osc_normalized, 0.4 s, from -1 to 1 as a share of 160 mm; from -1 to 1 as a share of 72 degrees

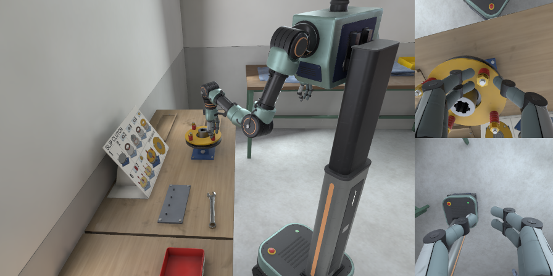R 363 -322 1040, 0 0 -100, 0 -100 0, 22, tips 0 -20 145, 12 19 146, -12 19 147. L 447 293 996, 2 -5 -100, -53 85 -5, 29, tips 0 24 145, 12 -23 147, -12 -22 147. Base. Camera -561 1053 1699, 70 -51 -50, -60 -80 -4

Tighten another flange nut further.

[0.000, 0.000, 0.000, 0.000, 0.000, 0.000, 0.65, 0.000, 0.000, 0.000, 0.000, 0.000, 0.000, 0.000, 0.000, 0.000, 0.003, -0.001, 0.001, 0.000, -0.002, -0.048, 0.69, 0.000, -0.024, 0.000, 0.000, 0.034, 0.000, 0.000, 0.030, 0.000, 0.000, 0.000, 0.000]
